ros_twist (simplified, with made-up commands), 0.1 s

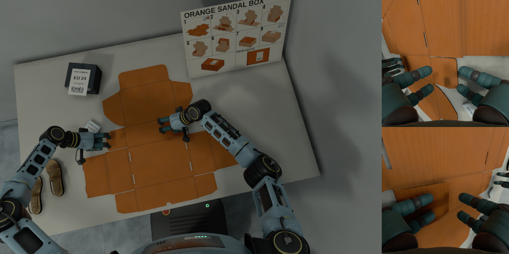R 503 31 21, -6 60 -80, -7 79 61, 39, tips 19 -26 112, 19 29 113, -19 29 113, -19 -26 112. L 469 279 29, -4 -61 -79, 5 79 -62, 41, tips 19 29 113, 19 -29 113, -19 -28 113, -19 28 113. Base. Camera 251 -38 1118, 22 -3 -98, -13 -99 0

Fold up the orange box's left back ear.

right_twist: {linear: {x: 0.000, y: 0.000, z: 0.000}, angular: {x: 0.00, y: 0.00, z: 0.00}}
right_gripper: {position: 0.047}
right_thumb: {thumb_x: 0.000, thumb_y: -0.019, thumb_z: 0.004}
right_index: {index_x: 0.000, index_y: 0.000, index_z: 0.000}
right_middle: {middle_x: 0.000, middle_y: 0.000, middle_z: 0.000}
right_ring: {ring_x: 0.000, ring_y: -0.018, ring_z: 0.003}
left_twist: {linear: {x: 0.000, y: 0.000, z: 0.000}, angular: {x: 0.00, y: 0.00, z: 0.00}}
left_gripper: {position: 0.041}
left_thumb: {thumb_x: 0.000, thumb_y: 0.000, thumb_z: 0.000}
left_index: {index_x: 0.000, index_y: 0.000, index_z: 0.000}
left_middle: {middle_x: 0.000, middle_y: 0.000, middle_z: 0.000}
left_ring: {ring_x: 0.000, ring_y: 0.000, ring_z: 0.000}
cmd_vel: {linear: {x: 0.000, y: 0.000}, angular: {z: 0.00}}
